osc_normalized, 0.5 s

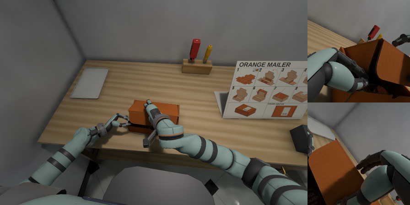R 391 81 146, 36 22 -91, 78 46 42, 68, tips 15 -4 104, 18 76 105, 3 76 105. L 367 172 86, 6 -98 -18, -100 -6 -1, 0, tips 12 -33 104, 18 -41 105, 4 -41 105. Base. Head 9 50. Camera 113 12 640, 57 10 -82, 15 -99 -1

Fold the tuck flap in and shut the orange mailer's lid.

[0.096, -0.017, -0.042, -0.035, 0.079, -0.147, -0.54, -0.013, 0.027, -0.003, 0.000, 0.000, 0.000, 0.000, 0.000, 0.000, 0.000, 0.000, 0.000, 0.000, 0.000, 0.000, 1.00, 0.000, 0.000, 0.000, 0.000, 0.000, 0.000, 0.000, 0.000, 0.000, 0.000, 0.000, 0.000, 0.000, 0.000]
